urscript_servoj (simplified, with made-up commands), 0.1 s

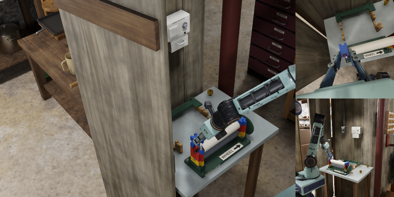R joints 32 15 80 126 -55 40 77, 429 250 964, 49 7 -87, 14 -99 -1, 29. Torso joints 269. Base. Camera -433 871 2114, 69 -32 -65, -48 -87 -8
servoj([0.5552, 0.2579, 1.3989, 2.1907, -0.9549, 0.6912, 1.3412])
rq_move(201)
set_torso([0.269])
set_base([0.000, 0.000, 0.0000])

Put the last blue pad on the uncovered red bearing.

servoj([0.4572, 0.2786, 1.3036, 2.2183, -1.0297, 0.6667, 1.4247])
rq_move(255)
